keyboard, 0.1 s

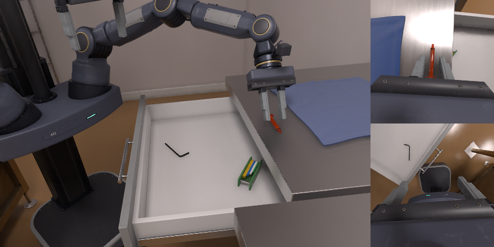R -196 123 582, 0 100 0, -65 0 -76, 110. L 205 347 577, 4 82 -57, -100 0 -7, 30. Camera 516, -4 52 85, 100 7 0

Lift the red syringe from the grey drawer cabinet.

L> f2 s1
